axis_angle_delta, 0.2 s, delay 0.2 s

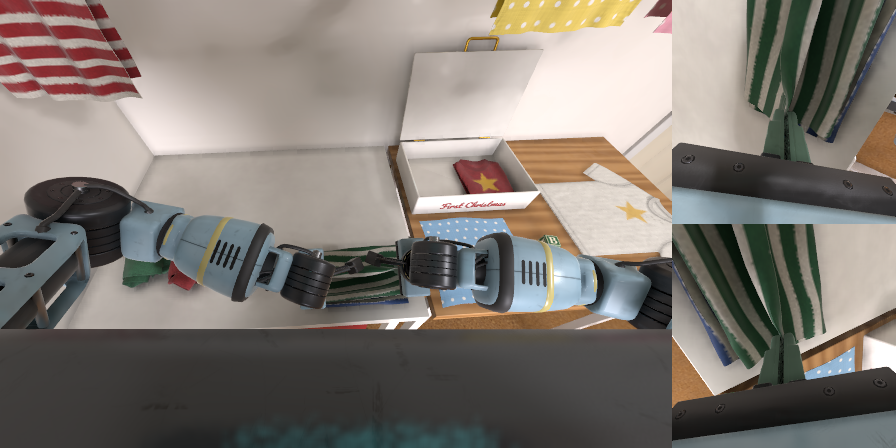R 413 -151 171, 41 2 -91, 91 6 41, 3. L 390 49 172, 42 3 -91, -91 -5 -42, 3. Base. Head 0 55. Camera 144 0 737, 57 0 -82, 0 -100 0

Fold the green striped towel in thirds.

right position: -1.7 -0.1 -1.6; rotation: 0.15 -0.99 0.00 3.8; gripper: 0.4
left position: -1.7 0.0 -1.7; rotation: -0.04 -1.00 0.00 3.9; gripper: 0.4
base: 0.0 0.0 0.0
head: 0.0 -0.1
